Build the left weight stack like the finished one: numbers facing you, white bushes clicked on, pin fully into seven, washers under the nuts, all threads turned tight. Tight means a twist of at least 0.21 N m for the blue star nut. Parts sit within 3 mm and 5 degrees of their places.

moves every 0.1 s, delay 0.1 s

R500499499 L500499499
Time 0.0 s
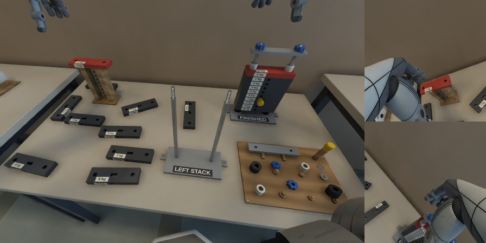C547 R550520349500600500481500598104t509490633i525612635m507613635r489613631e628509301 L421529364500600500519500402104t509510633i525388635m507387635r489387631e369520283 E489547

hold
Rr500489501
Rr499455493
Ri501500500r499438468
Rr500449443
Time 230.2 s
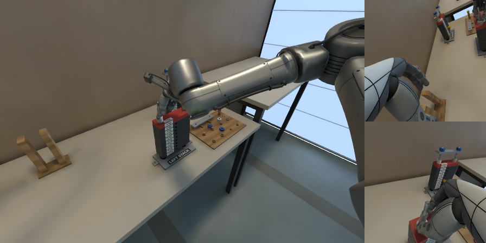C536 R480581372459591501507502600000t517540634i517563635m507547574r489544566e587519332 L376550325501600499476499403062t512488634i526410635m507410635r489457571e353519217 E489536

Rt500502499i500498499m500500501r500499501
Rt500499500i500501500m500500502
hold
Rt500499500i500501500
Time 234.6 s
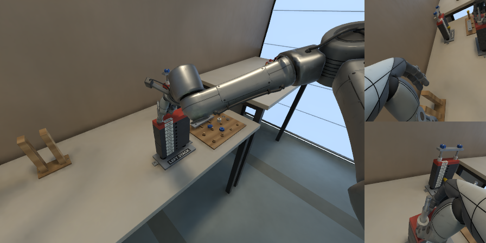C536 R480584372459591501507502600010t516533634i516570635m507547576r489544568e587520333 L376551325501600499476499403062t512488634i526410635m507410635r489457571e353519217 E489536

R501493499
hold
hold
Rt500502500
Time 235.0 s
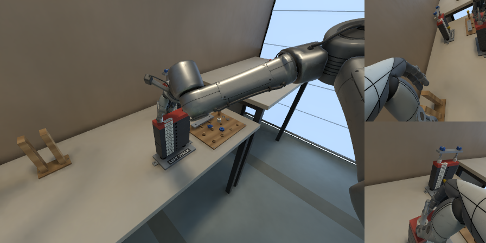C536 R480582372459591501507502600008t516534634i517569635m507547576r489544568e587519333 L376551325501600499476499403062t512488634i526410635m507410635r489457571e353519217 E489536

hold
Rt500501500i500499500
Rt500500499i500501500
Rt500499500
Rt500499500i500501500
Rt500498500i500501500
Ri500502500
Rt499495500i500505500
Rt499491500i500508500m500500502r500500502
Rr500500503
Rm500500502
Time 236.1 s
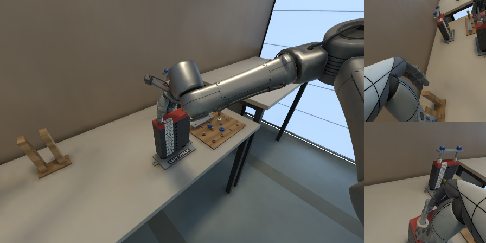C536 R480582372459591501507502600017t515528634i517575635m507547577r489544568e587519333 L376551325501600499476499403062t512488634i526410635m507410635r489457571e353520217 E489536

Rm499500502
Rr500500501
hold
Rm500500501
R501495499
R501488499
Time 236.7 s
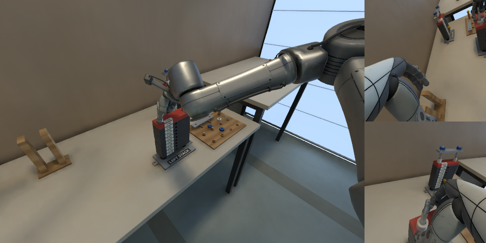C536 R480582372459591501507502600024t514523634i517579635m506547580r489544571e587519333 L376551325501600499476499403062t512488634i526410635m507410635r489457571e353519217 E489536

R502480499
R503475499500501500500
R510472500500502500500e505482490
R522470500500504500500
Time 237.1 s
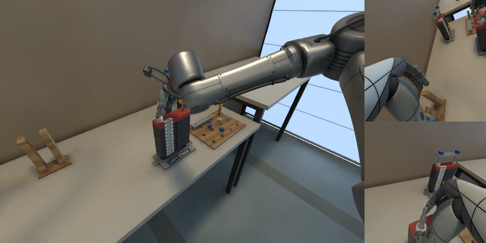C536 R481574372458591501508502600024t514523634i517579635m507547580r489544571e589513330 L376551325501600499476499403062t512488634i526410635m507410635r489457571e353520217 E489536

R536477500500505500500
R548491501500506500500
R553507502500507500500e537506482
R553516502500509499500
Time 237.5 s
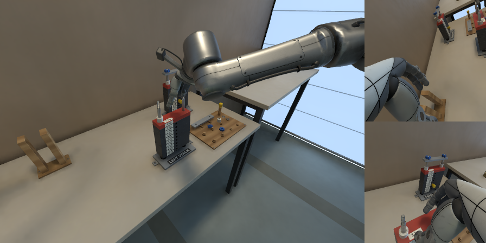C536 R494567372458591504514502599024t514523634i517579635m507547580r489544571e599511324 L376550325501600499476500403062t512488634i526410635m507410635r489457571e353519217 E489536

R551520501500509499500
R549523502500509499500
R548526506500510500500e527515486
R546527510500511500500
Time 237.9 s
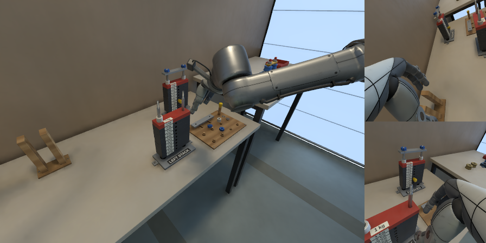C536 R515575374460591510527502596024t514523634i517579635m507547580r489544571e613516317 L376550325501600499476500403062t512488634i526410635m507410635r489457571e353519217 E489536

R543528516500511499500
R539530522500511499500
R535530527501511500500
R532530530501511500500e501515505
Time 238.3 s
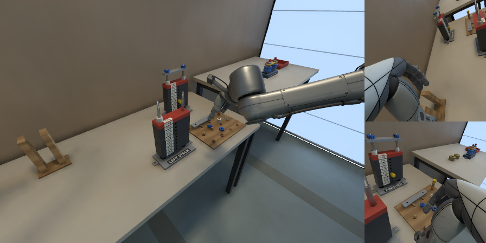C536 R532587381462591515541502591024t514523634i517579635m507547580r489544571e621523313 L376550326501600499476500403062t512488634i526410635m507410635r489457571e352520217 E489536

R530529533501511499500
R527528536500511499500
R524528538500510500500
R521528540501510500500
